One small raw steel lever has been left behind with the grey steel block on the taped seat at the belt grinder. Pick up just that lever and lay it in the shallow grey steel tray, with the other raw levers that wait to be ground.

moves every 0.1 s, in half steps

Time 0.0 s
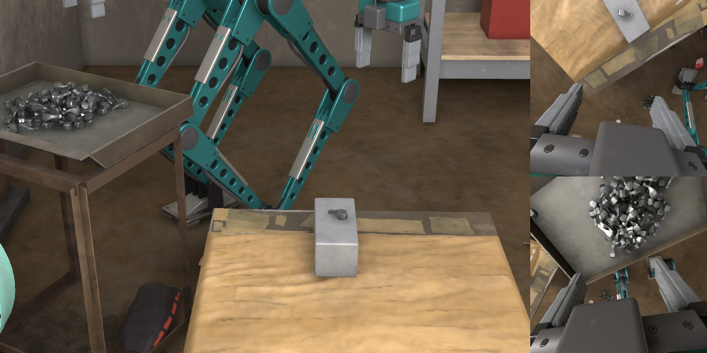C527 R403626668500600500433500575094e377572737 L545637603500600500434500575094e561582675

L500500500500500500495
L496504498498496500500
L490508492496488500490
L484516489494480500500
L477522483492474500496
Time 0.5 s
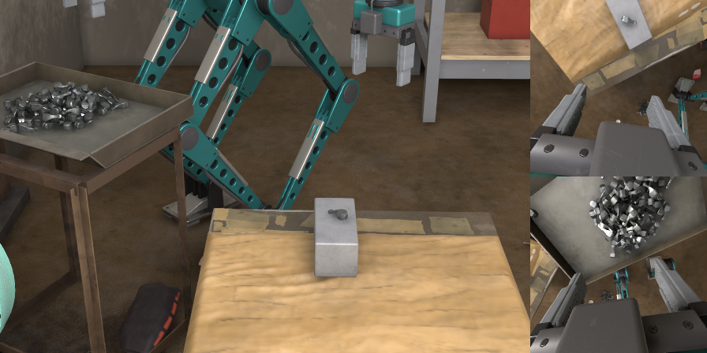C527 R403626668500600500433500575094e377572737 L542639601500600496426502567080e560583674

L473526481488470500500
L473528481488466500495
L475530481488466502500
L475530481488466502495
L477532483488466500500
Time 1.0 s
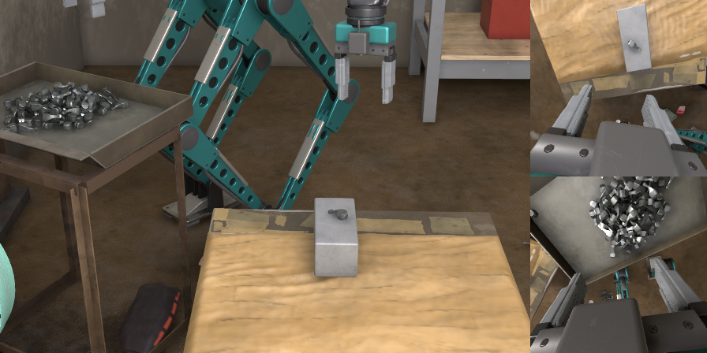C527 R403626668500600500433500575094e377572737 L535647595502599486408508539070e556589674

L477532483488468500495
L479534485488468500500
L481534485488466500495
L481534485488466502500
L481534487488466502496
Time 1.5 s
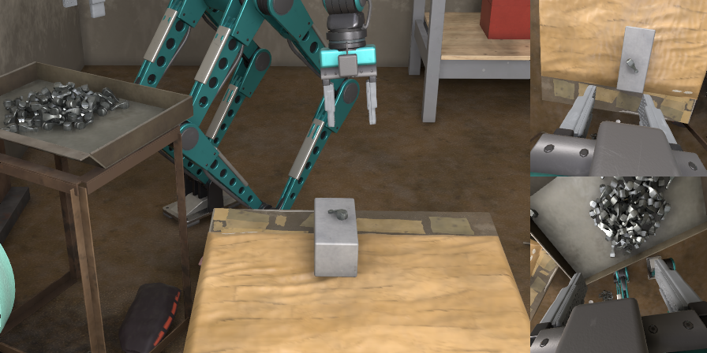C527 R403626668500600500433500575094e377572737 L530657591508597476401509506056e550596673

L483536487488466500500
L483536487488466500495
L486538489488466500500
L488538488488468500495
L488538490490468500500
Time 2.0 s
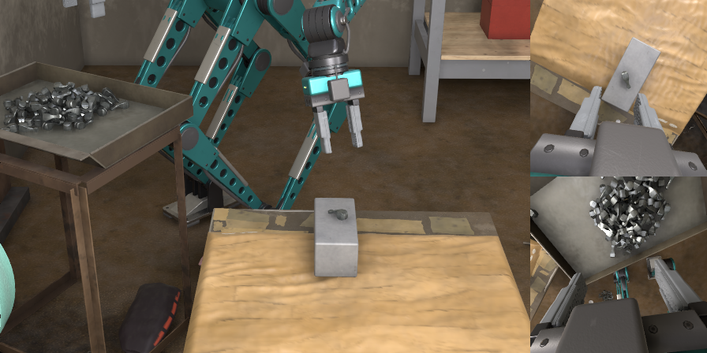C527 R403626668500600500433500575094e377572737 L526668587516594469404508473046e541604673

L488538490488466500500
L490538492488466500500
L492540492488466502500
L492538492488468500500
L492536494490470500500
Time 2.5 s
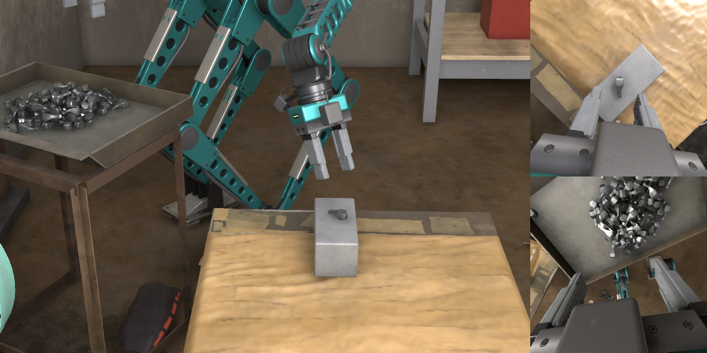C527 R403626668500600500433500575094e377572737 L523678585526590466418503443046e530611673

L494528496492476500500
L496520496494484500500
L498512498496492500500
hold
hold
L500500500500500500500
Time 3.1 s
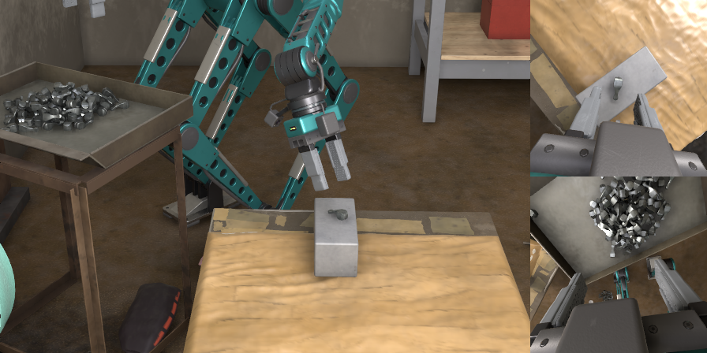C527 R403626668500600500433500575094e377572737 L522682585530589466424500435046e524613672

hold
L502502498
L508508492
L515516481
L519528475
L521536475
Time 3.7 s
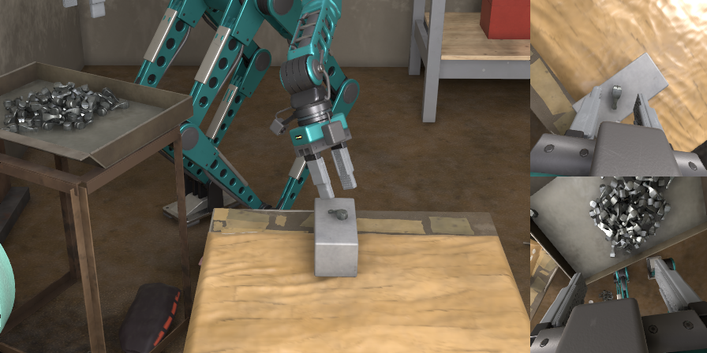C527 R403626668500600500433500575094e377572737 L525686581530589466424500435046e522611667

L515540481
L510536488500500500486
L504528494
L502518498
L500508500
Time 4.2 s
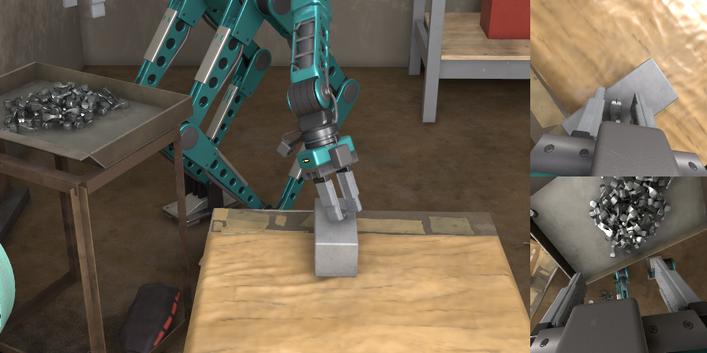C527 R403626668500600500433500575094e377572737 L528695578530589466424500435033e514607659

hold
L500500500500500500468
hold
hold
hold
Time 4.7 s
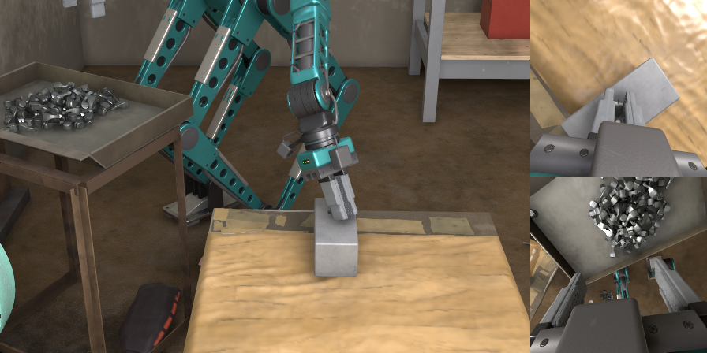C527 R403626668500600500433500575094e377572737 L528695578530589466424500435014e514607659

hold
L500492500
L498478502
L498464504
L494452506
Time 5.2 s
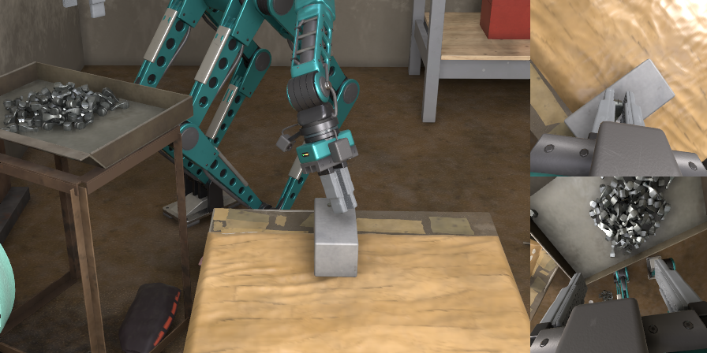C527 R403626668500600500433500575094e377572737 L527691578530589466424500435014e518609663

L494454508
L494466508
L496480504
hold
hold
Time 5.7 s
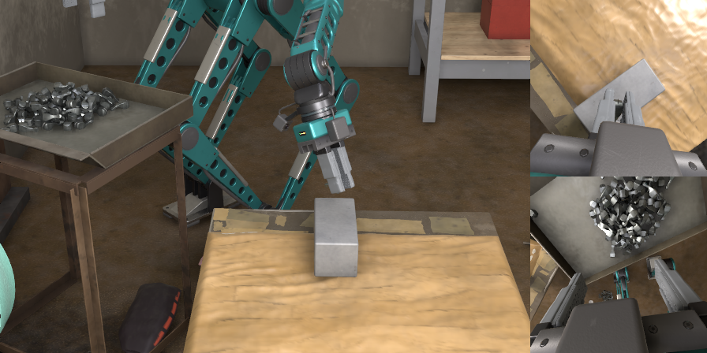C527 R403626668500600500433500575094e377572737 L526683580530589466424500435014e523610667

hold
L496496500e508496500
L486484505500506500500
L476468511500516500500
L457454522500524500500
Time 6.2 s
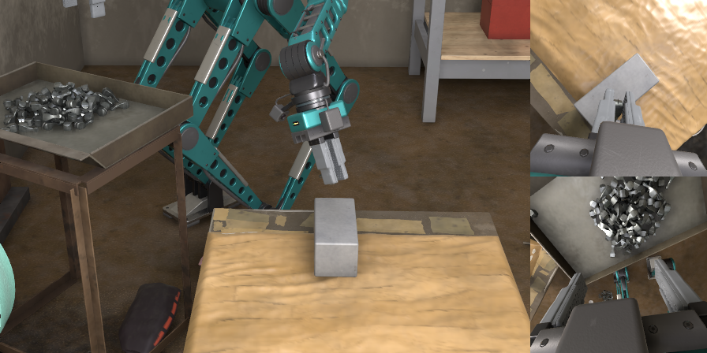C527 R403626668500600500433500575094e377573737 L522677582527589463419500441014e527610669

L439444528500530500500
L427444533500534500500
L419448535500536500500
L415456539500536500500
L413462539502536500500
